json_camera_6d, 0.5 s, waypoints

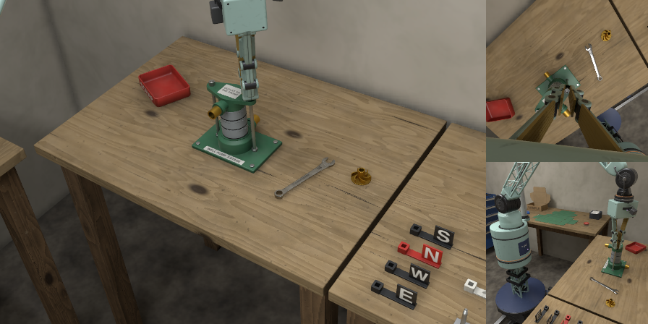R 13 -159 1401, 8 75 66, 15 65 -75, 12. Camera 997, -8 -75 -66
{"arm": {"position": [0.013, -0.159, 1.401], "rotation": [0.985, -0.162, 0.062, 0.153, 0.646, -0.748], "gripper": 0.012}}

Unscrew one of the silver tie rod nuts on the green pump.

{"arm": {"position": [0.013, -0.160, 1.401], "rotation": [0.778, -0.463, 0.425, 0.623, 0.481, -0.617], "gripper": 0.022}}
